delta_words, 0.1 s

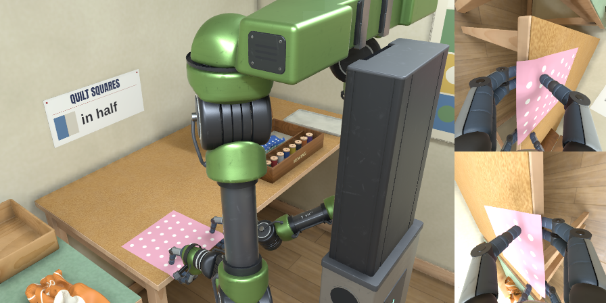R -68 959 1175, -54 71 46, 54 71 -46, 29, tips 0 -24 146, 12 23 146, -12 22 147. L -190 960 1029, -54 71 46, -54 -71 46, 30, tips 0 24 145, 12 -23 147, -12 -23 147. Base. Camera 965, -2 48 88, 100 4 0

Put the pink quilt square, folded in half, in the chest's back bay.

R right 2 up 4 near 2 tipaway 0 close 9t500505500i500495500m500494500 L right 2 up 3 near 2 close 9t500495500i500505500m500505500 B500500500
